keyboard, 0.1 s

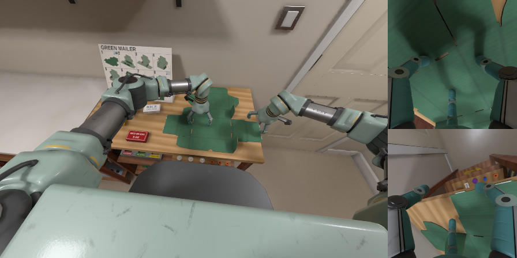R 363 576 429, 10 94 33, -86 25 -45, 100, tips 0 -58 147, 53 25 147, -50 29 147. L 34 590 455, 0 100 -1, 11 1 99, 98, tips 0 58 146, 49 -28 146, -48 -28 147. Base. Head 6 56. Camera 1457, 0 84 55, 100 0 0

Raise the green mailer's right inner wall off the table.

R> d1 r4 w1 j3 x1 index 0 -1 0 L> z6 middle -1 -1 0
